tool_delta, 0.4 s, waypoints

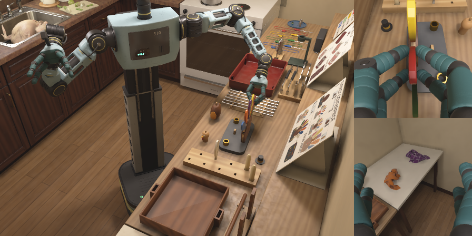R -441 618 1033, 15 24 -96, -98 12 -13, 112, tips 19 -66 131, 19 66 131, -19 66 131, -19 -66 131. L 374 998 1397, -31 59 -75, -91 4 42, 6, tips 19 10 131, 19 -12 131, -19 -10 131, -19 13 130. Base. Camera 1168, 0 62 79, 100 1 0

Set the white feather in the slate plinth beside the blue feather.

R500500500 L500500501500500500527t500514500i500487500m500485500r500511501 B500500500
